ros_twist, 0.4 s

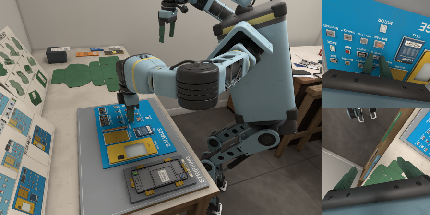R 425 77 271, 0 0 -100, 0 100 0, 110. L 408 451 35, 0 0 -100, -71 71 0, 18. Base. Camera 50 990 518, 32 -77 -56, -91 -42 5

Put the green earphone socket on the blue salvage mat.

right_twist: {linear: {x: 0.000, y: 0.000, z: 0.000}, angular: {x: 0.00, y: 0.00, z: 0.00}}
right_gripper: {position: 0.110}
left_twist: {linear: {x: -0.071, y: 0.100, z: 0.050}, angular: {x: -0.03, y: -0.01, z: 0.00}}
left_gripper: {position: 0.013}
cmd_vel: {linear: {x: 0.000, y: 0.000}, angular: {z: 0.000}}
